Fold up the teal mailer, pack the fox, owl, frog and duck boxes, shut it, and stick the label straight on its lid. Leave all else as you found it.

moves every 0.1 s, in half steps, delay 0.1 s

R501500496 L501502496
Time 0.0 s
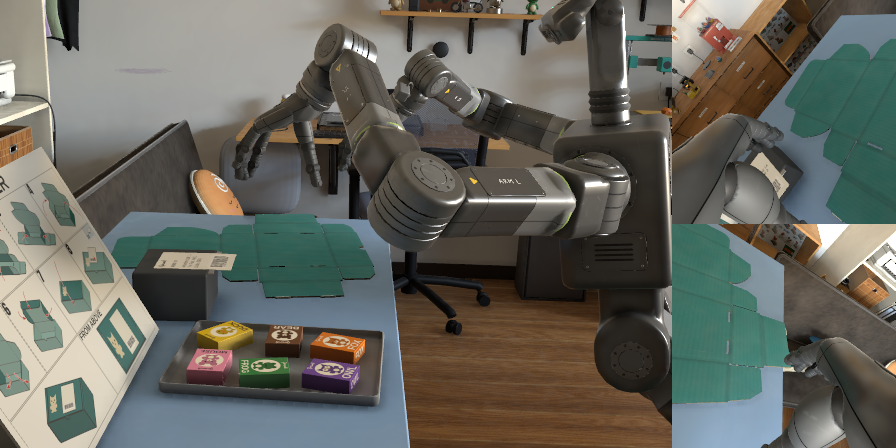C516 R521590662500600501407499537096t515488623i521606624m504606625r487607622l472604602e586566707 L481574571498600499593502464096t515512623i521394624m504394625r487393622l472396602e525568492

R500496497500500500500 L501498496
R501484496e543494524 L501486496500500500500e476484543
R501466496501500501500e547476523 L503468497501500501500e477476547
R502452494e549462520 L504454496e480464549
R504448496e548458518 L504450496e482456551
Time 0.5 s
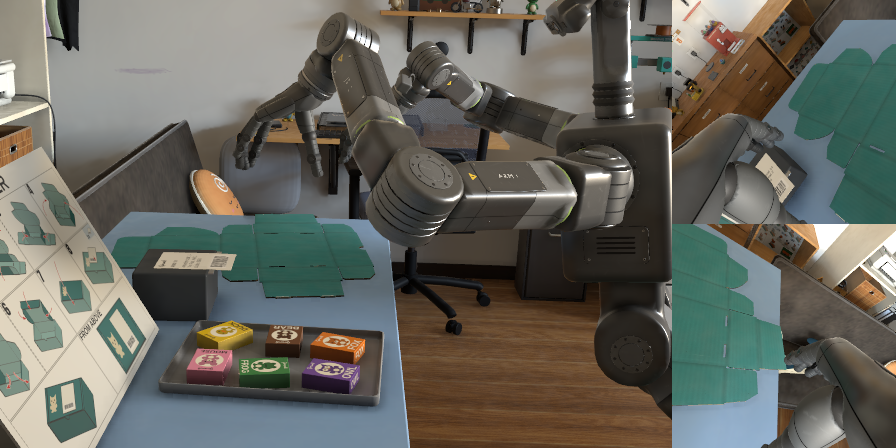C516 R521584662499600501407498537096t515488623i521606624m504606625r487607622l472604602e587562707 L482569571497600500593502464096t515512623i521394624m504394625r487393622l472396602e525566493

R500446497e548456518 L500448497e481450552
R497460497e547466520 L497462497500500500500e483456549
R497462497e547468520 L497466497e486456546
R498456496e548462521 L498458496e487448545
R500458494e548462521 L501460496e487448545
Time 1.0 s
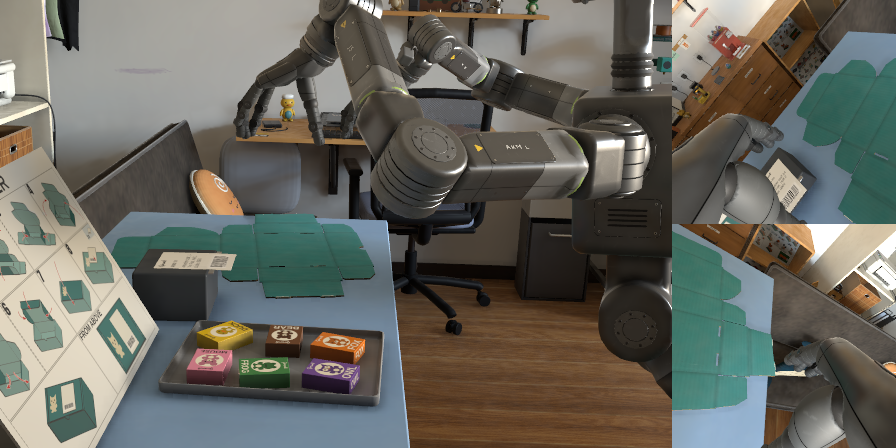C516 R521572662499600501407499537096t515488623i521606624m504606625r487607622l472604602e589550704 L482556571497600500593502464096t515512623i521394624m504394625r487393622l472396602e526558496

R500460494e547464523 L500460497e486450546
R497460497e547466523 L499464499e486452546
R499456499e547462523 L497460497e485450548
R499462499e545468524 L498464496e485454548
R498462496e543468524 L498464496e485456548
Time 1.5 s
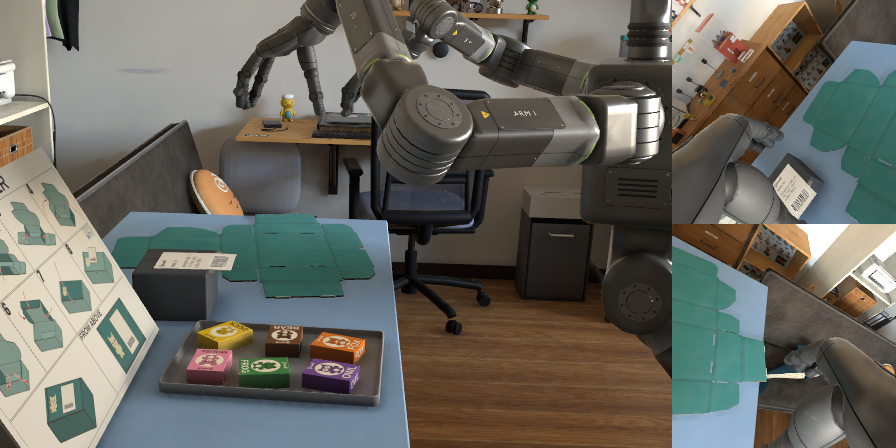C516 R521561662499600501407499537096t515488623i521606624m504606625r487607622l472604602e592537703 L482545571497600500593503464096t515512623i521394624m504394625r487393622l472396602e527548498

R498464496e543468524 L497466497e485456551
R498468496e544470526 L499474499e485460548
R499482499499500499500e543482527 L500486497500500497500e485472548
Le482488548
hold
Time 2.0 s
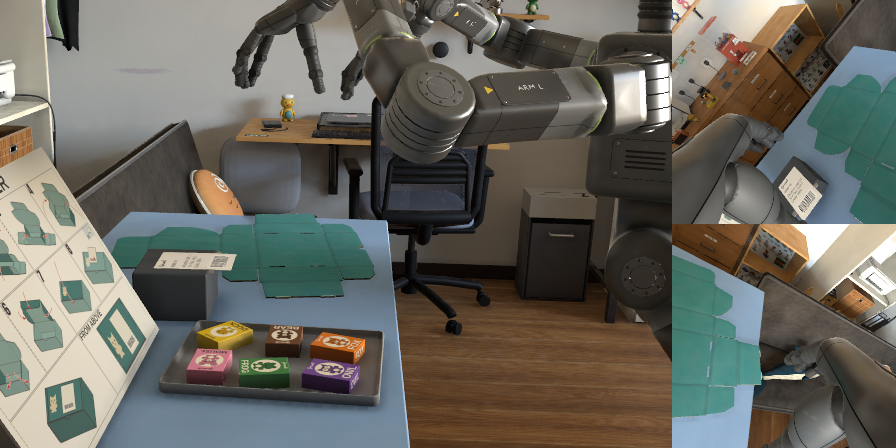C516 R521553662500600501407499537096t515488623i521606624m504606625r487607622l472604602e593527702 L482538571498600499593501464096t515512623i521394624m504394625r487393622l472396602e528542500

R498502496
hold
hold
L500502497
B499495507
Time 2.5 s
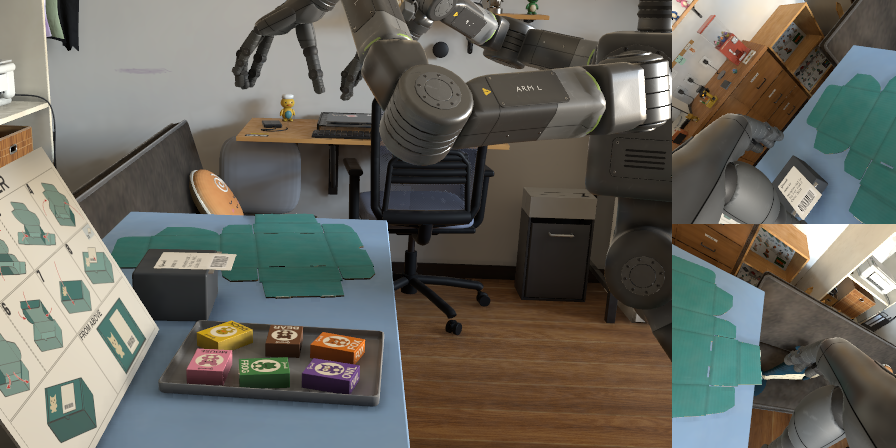C516 R521554662500600501407499537096t515488623i521606624m504606625r487607622l472604602e593527702 L482538571498600499593501464096t515512623i521394624m504394625r487393622l472396602e527542501

B497484521
L501502499 B494470539
B493459554
B492452563
B492449566
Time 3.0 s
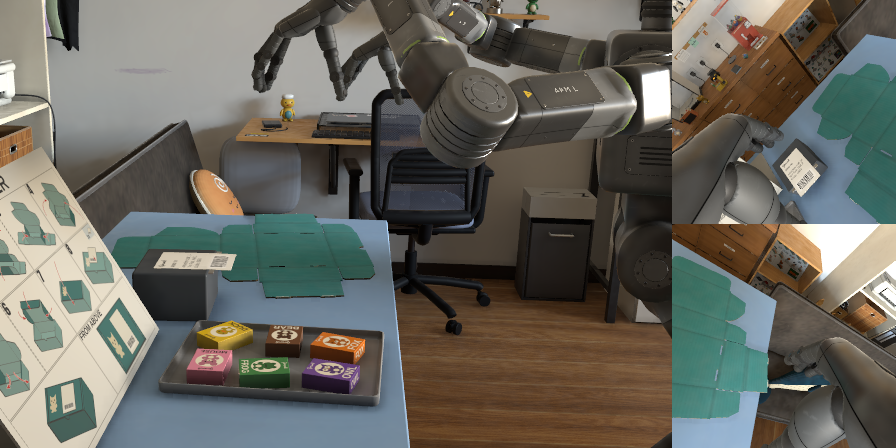C516 R519553660499600501403499525096t515488623i521606624m504606625r487607622l472604602e588527708 L492538565498600499597501476096t515512623i521394624m504394625r487393622l472396602e542542501

B492450565
B493455559
B494464549
B496477532
B499492514
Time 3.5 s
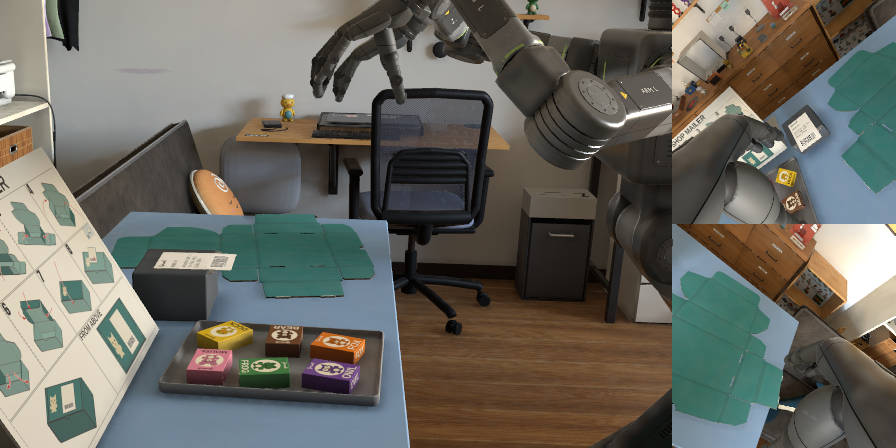C516 R519552654499600502400498504096t515488623i521606624m504606625r487607622l472604602e573527718 L512538555498600500600502497096t515512623i521394624m504394625r487393622l472396602e575542507

hold
hold
hold
hold
hold
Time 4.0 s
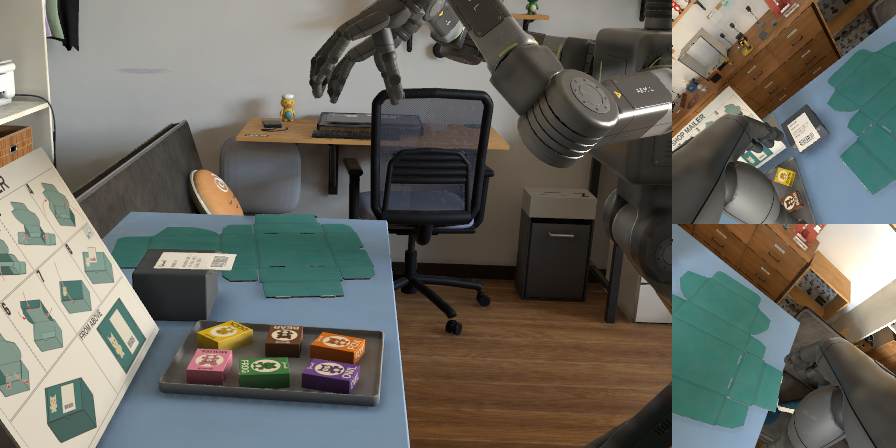C516 R516554656499600500400499503096t515488623i521606624m504606625r487607622l472604602e573528722 L511538558499600499600501498096t515512623i521394624m504394625r487393622l472396602e574541511

hold
hold
hold
hold
hold
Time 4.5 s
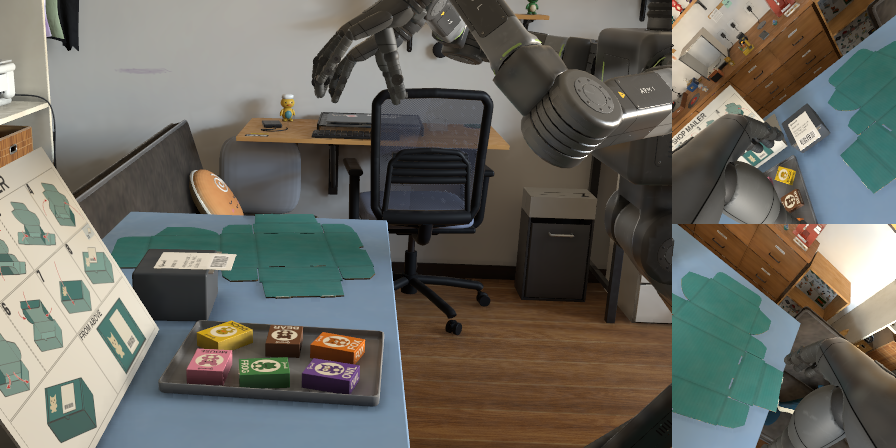C516 R517554656499600500400499503096t515488623i521606624m504606625r487607622l472604602e573528722 L511538558499600499600501498096t515512623i521394624m504394625r487393622l472396602e575541510

R498500496
R498504493497500497500
R501510487491500495500
R504516477484502491500
R508522467478504486500e506510511
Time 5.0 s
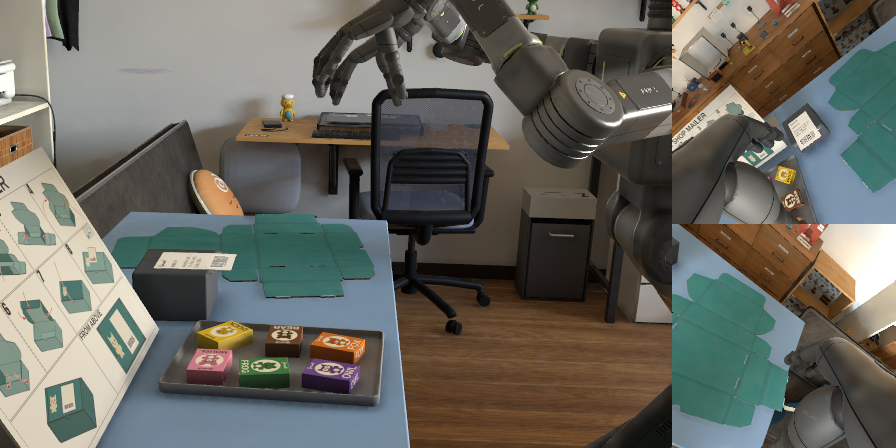C516 R517555654502600496400502503096t515488623i521606624m504606625r487607622l472604602e573529722 L511538557499600499600501498096t515512623i521394624m504394625r487393622l472396602e575541510

R511528457472506480500e506510511
R515530447463508475500e506512511
R519530439457510470500e505522510
R524526433451514465500e505528510
R527520427446518458500e505532510
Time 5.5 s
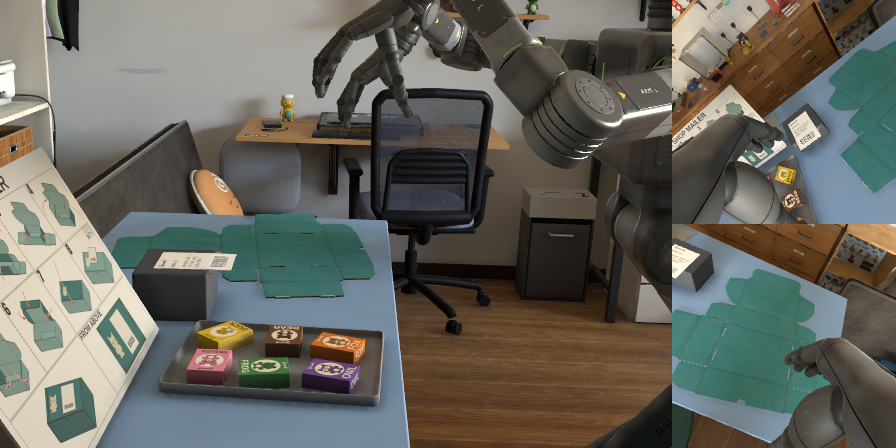C516 R522561641520592466403523506096t515488623i521606624m504606625r487607622l472604602e572532722 L511538557499600499600501498096t515512623i521394624m504394625r487393622l472396602e575541510

R528514423440524450500e503534505
R525506421437528442500e505536507
R521494422435534435500e508536509
R512484426433538428500e507540507
R499472435433544419500e507544504
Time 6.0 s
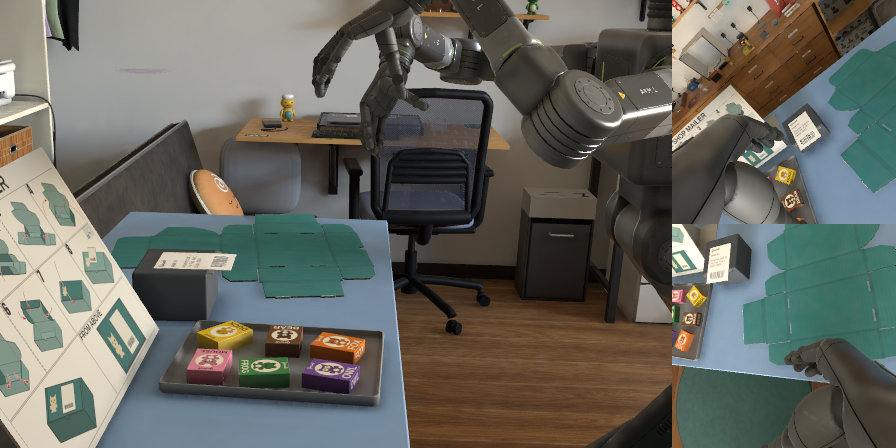C516 R530561620539544419428569502096t515488623i521606624m504606625r487607622l472604602e571540720 L511538557499600499600501498096t515512623i521394624m504394625r487393622l472396602e575541510

R482466444431548409500e509546505
R465464458430550401500e512546508
R443464471430552392500e512548505
R419462489428554391500e513546503
R393458507425558391500e511544499
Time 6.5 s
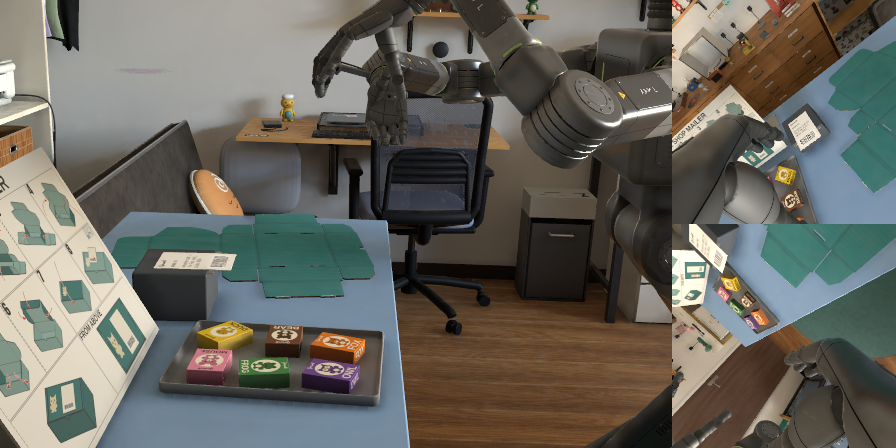C516 R521548608500465406496594465096t515488623i521606624m504606625r487607622l472604602e572551719 L511538557499600499600501498096t515512623i521394624m504394625r487393622l472396602e575541510

R371458528421560393500e510540495
R363464547422560401500e507536493
R362478565423560408500e505530491
R369502579428560412500
R378526587431558412500
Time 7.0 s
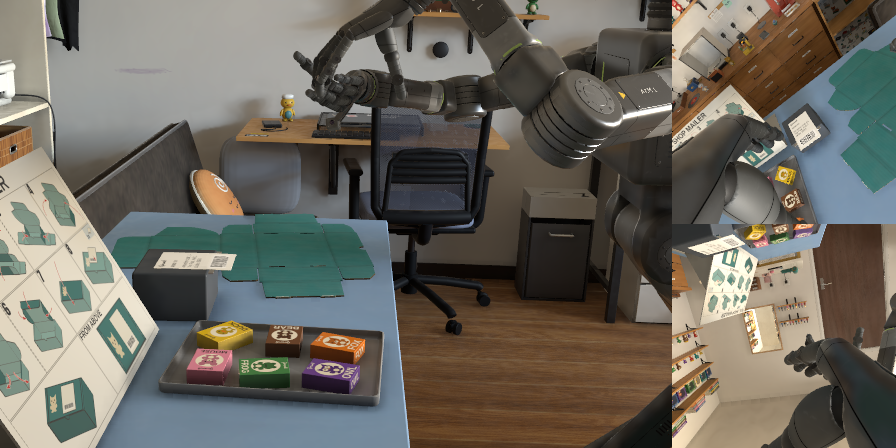C516 R485539622420453462524534409096t515488623i521606624m504606625r487607622l472604602e572560715 L511538557499600499600501498096t515512623i521394624m504394625r487393622l472396602e575541510

R394552593434558412500
R410570596435558413500
R428582599437556417500
R445588598440556420500e501514493
R465588594443554423500e500510494
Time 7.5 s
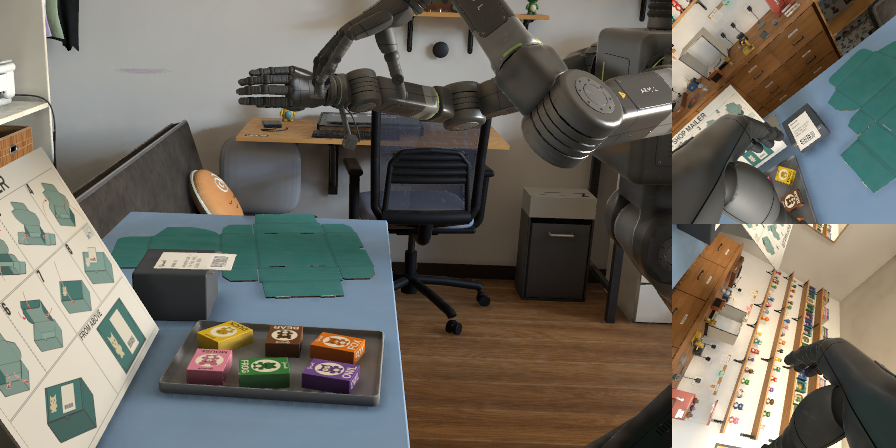C516 R462558649404520519476474406096t515488623i521606624m504606625r487607622l472604602e571564711 L511538557499600499600501498096t515512623i521394624m504394625r487393622l472396602e575541510

R485586580446552428500e500504497
R502582571449550431500
R513578557453548435500
R524568545457544440500
R532560533461540444500
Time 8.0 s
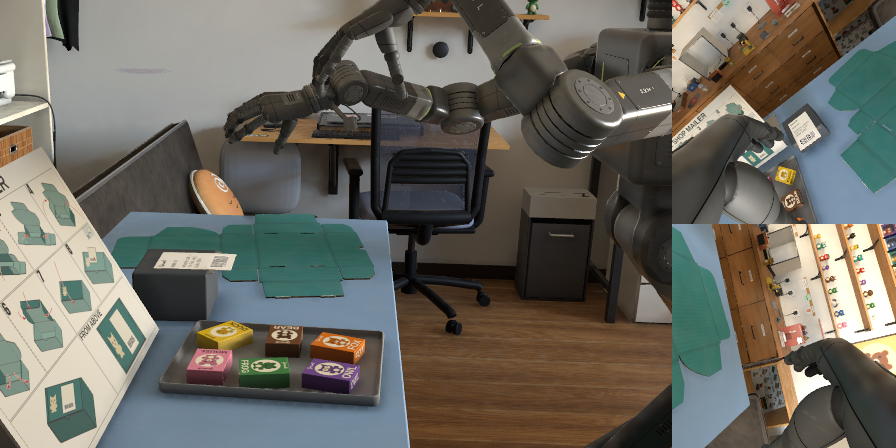C516 R463581668448581528423470444096t515488623i521606624m504606625r487607622l472604602e570565708 L511538557499600499600501498096t515512623i521394624m504394625r487393622l472396602e575541510

R536550526467536450500e500494506
R535542520472532454500e499490507
R534530519475528459500
R529522515477526466500
R525514511483522471500
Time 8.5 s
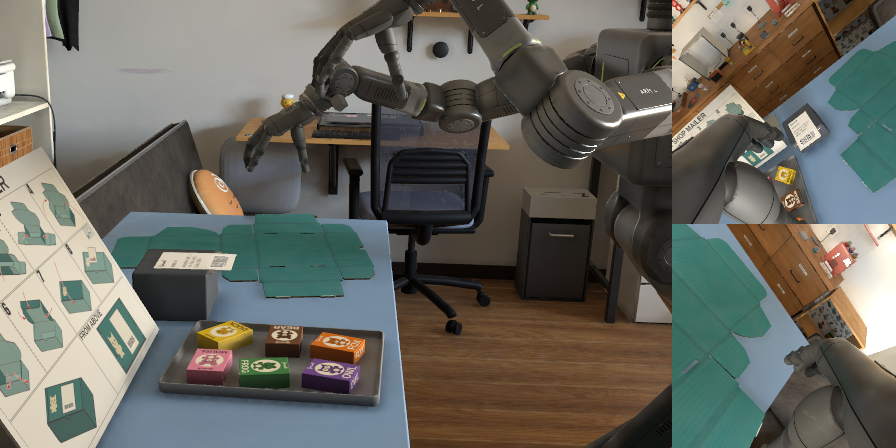C516 R474593674492599511403495475096t515488623i521606624m504606625r487607622l472604602e569563707 L511538557499600499600501498096t515512623i521394624m504394625r487393622l472396602e575541510

R517512507486518477500
R513506503490512484500
R507506504494508489500
hold
hold
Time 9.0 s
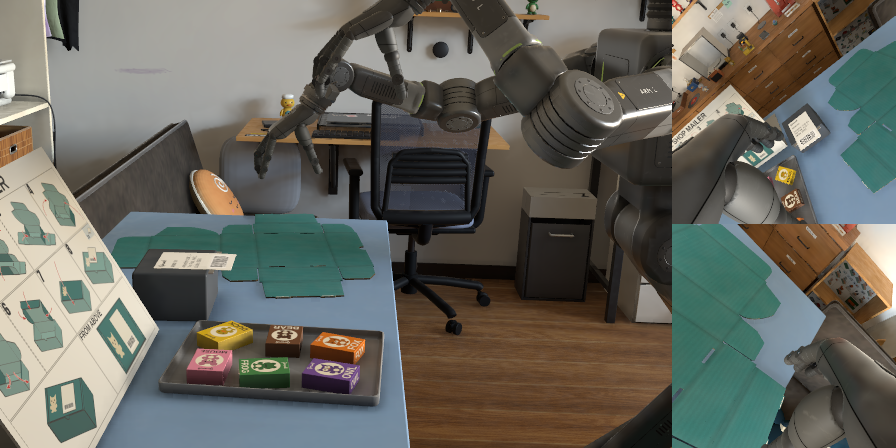C516 R479595676508600501401508488096t515488623i521606624m504606625r487607622l472604602e569563706 L511538557499600499600501498096t515512623i521394624m504394625r487393622l472396602e575541510

hold
hold
hold
R496502496
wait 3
R487518497 L481542510501498499500
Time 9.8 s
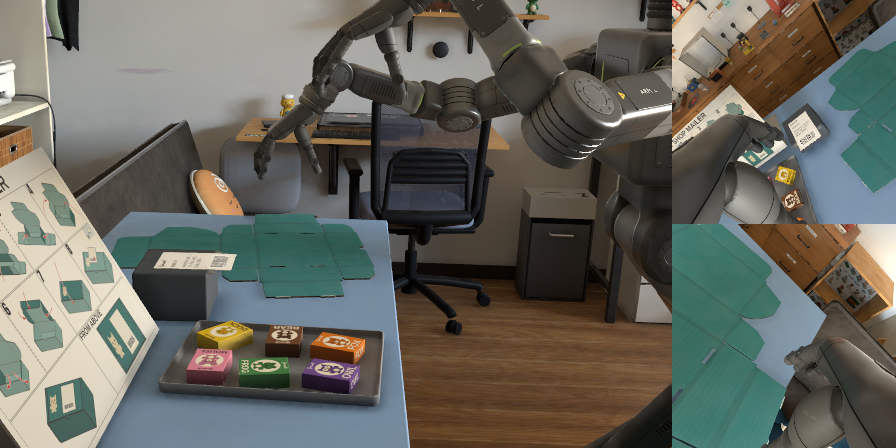C516 R479595676508600501401508487096t515488623i521606624m504606625r487607622l472604602e568563706 L511538557499600499600501498096t515512623i521394624m504394625r487393622l472396602e575541510

R477534496 L466580521501494496500
R471546493 L458606527500494494500
R471544493501498499500 L458602527501494496500
R476542494 L458600527501494496500
R478538494 L459600525501494496500
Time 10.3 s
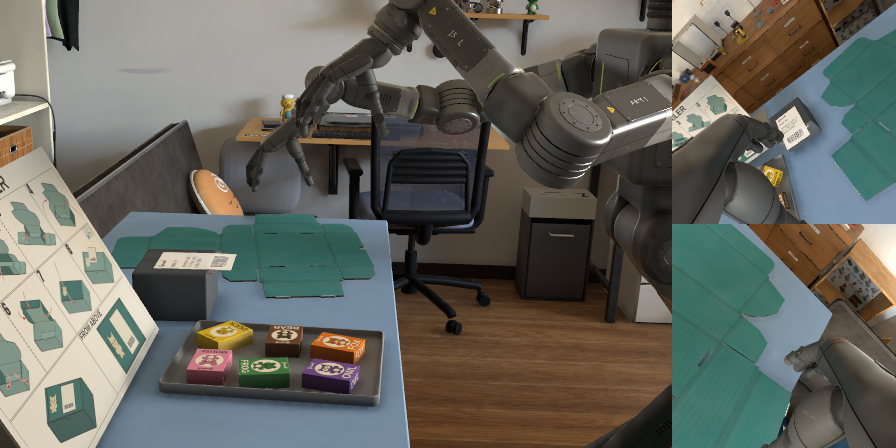C516 R474603675509600501401509487096t515488623i521606624m504606625r487607622l472604602e567563701 L504556563502600499600498502096t515512623i521394624m504394625r487393622l472396602e573550513

R483536495 L459602525500494497500
R489532498 L459602525501492499500e490536529
R491532498 L459602528501494499500
R493532499 L461600527501494496500
R494530498 L459602525501494496500
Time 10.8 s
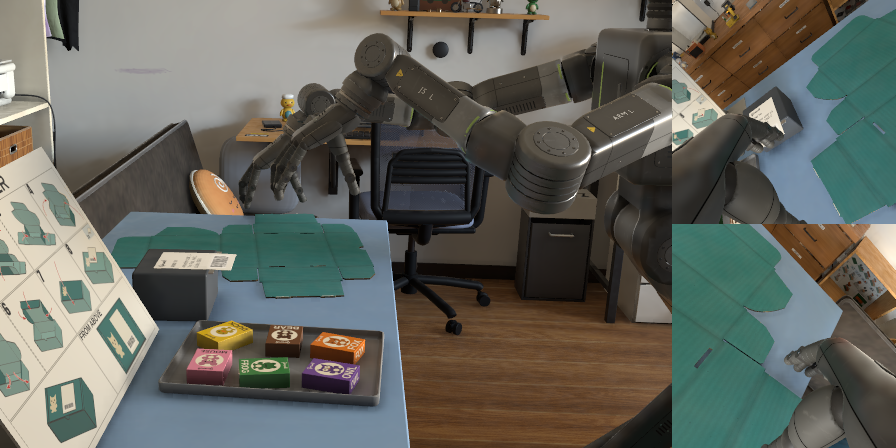C516 R471611675509600501401509487096t515488623i521606624m504606625r487607622l472604602e565564695 L494581570505600500600495507096t515512623i521394624m504394625r487393622l472396602e571560520

R494524498 L459600525501494496500
R496518496 L465596522501494499500
R497514497 L468590518501494499500
R497512497 L476580509
R497512497 L483568504
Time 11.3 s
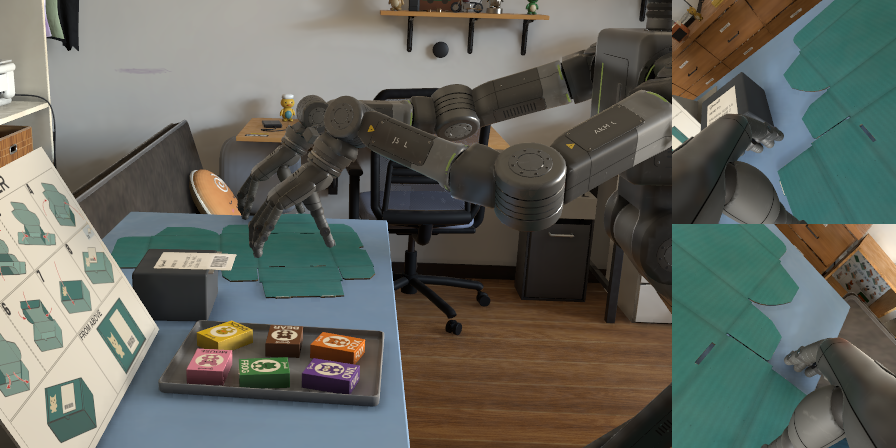C516 R471617674509600501401509487096t515488623i521606624m504606625r487607622l472604602e565565693 L486606576508600501599491513096t515512623i521394624m504394625r487393622l472396602e568569531

R497512497 L490554499e501512511
R499512499 L493542499
R499514499 L496530496
R499518499 L497526497
L499518499
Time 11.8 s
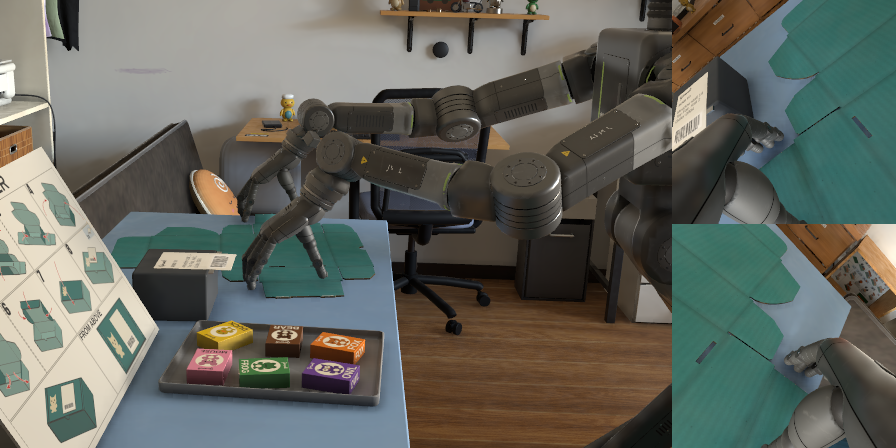C516 R470618674508600501401508487096t515488623i521606624m504606625r487607622l472604602e565566693 L483618577508600501599492513096t515512623i521394624m504394625r487393622l472396602e569572534

L499518499
Rm501501501
Lm500499501
R499516499
R501514499 L501514499m501498501
